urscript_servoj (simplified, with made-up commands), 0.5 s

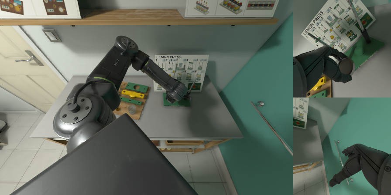R joints 133 57 -118 114 -97 68 -122, 520 -230 406, 0 0 -100, 100 0 0, 81, tips 13 -10 103, 18 89 104, 3 90 105, -11 90 102, -24 88 86. L joints 93 46 -122 115 45 -80 124, 497 240 137, 0 0 -100, -75 -67 0, 53, tips 13 -6 105, 20 -72 106, 5 -72 106, -9 -36 47, -18 -35 42. Torso joints 817. Base. Head 48 52. Camera 105 55 660, 41 46 -79, 74 -67 0
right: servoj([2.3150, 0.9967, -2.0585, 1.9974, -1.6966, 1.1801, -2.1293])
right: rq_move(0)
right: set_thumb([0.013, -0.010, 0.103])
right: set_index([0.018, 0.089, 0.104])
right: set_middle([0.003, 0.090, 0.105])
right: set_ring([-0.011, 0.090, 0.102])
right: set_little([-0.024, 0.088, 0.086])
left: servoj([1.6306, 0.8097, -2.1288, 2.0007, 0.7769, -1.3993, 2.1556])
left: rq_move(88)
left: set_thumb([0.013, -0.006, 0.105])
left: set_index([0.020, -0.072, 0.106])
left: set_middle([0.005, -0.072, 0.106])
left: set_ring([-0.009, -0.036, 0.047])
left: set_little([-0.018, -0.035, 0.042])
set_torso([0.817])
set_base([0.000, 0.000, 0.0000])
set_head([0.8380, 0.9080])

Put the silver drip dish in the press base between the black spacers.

right: servoj([2.3159, 0.9982, -2.0582, 1.9998, -1.6962, 1.1806, -2.1284])
left: servoj([1.4357, 0.5668, -2.0589, 1.4225, 0.8280, -1.1825, 2.0194])
left: rq_move(134)
left: set_thumb([0.013, -0.020, 0.104])
left: set_index([0.019, -0.065, 0.105])
left: set_middle([0.006, -0.065, 0.105])
left: set_ring([-0.009, -0.036, 0.046])
set_base([0.000, 0.000, -0.0005])
